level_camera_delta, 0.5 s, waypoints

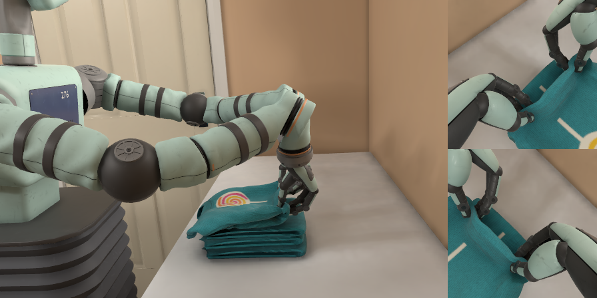R 96 293 695, -54 81 25, 84 54 7, 2, tips 11 32 104, 16 46 104, 4 48 105. L 111 292 796, -58 79 -18, -80 -51 33, 2, tips 12 -34 104, 21 -47 105, 3 -50 105. Base. Camera 391, -2 23 97, 100 9 0

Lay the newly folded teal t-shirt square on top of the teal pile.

R506503500499499493513t502494500i501507501m499504501 L504504500500498494514t501508501i496494500m500498500 B500500500
